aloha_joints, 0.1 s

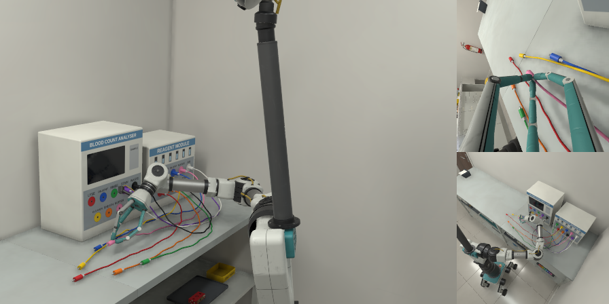R joints 76 73 -63 94 -54 63 -60, 611 -221 954, 27 74 -61, -21 -58 -79, 5, tips 0 -8 198, 8 4 199, -8 4 199. Torso joints 222. Base. Camera -3 1280 1660, 15 -96 -23, -98 -17 6
[1.329, 1.276, -1.102, 1.645, -0.936, 1.107, -1.041, 0.03, 0.000, -0.008, 0.198, 0.008, 0.004, 0.199, -0.008, 0.004, 0.199, 0.222, 0.000, 0.000, 0.000]

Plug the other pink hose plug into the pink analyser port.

[1.304, 1.424, -1.093, 1.806, -0.991, 0.929, -0.851, 0.00, 0.000, 0.000, 0.196, -0.004, -0.003, 0.193, 0.005, -0.003, 0.193, 0.222, 0.000, 0.000, 0.000]
